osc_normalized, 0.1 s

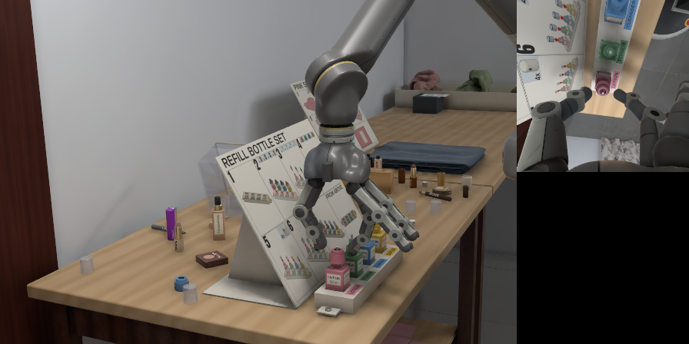R 384 482 119, 0 0 -100, -99 -10 0, 38, tips 0 -31 176, 30 125 157, 0 29 178, -30 125 157. Base. Camera -64 1630 543, 45 -86 -24, -89 -46 -3

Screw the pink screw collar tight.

[0.001, 0.000, -0.028, -0.001, -0.001, 0.218, 0.59, 0.000, 0.025, 0.000, 0.000, 0.000, 0.000, 0.000, -0.032, 0.000, 0.000, 0.000, 0.000, 0.000, 0.000, 0.000]
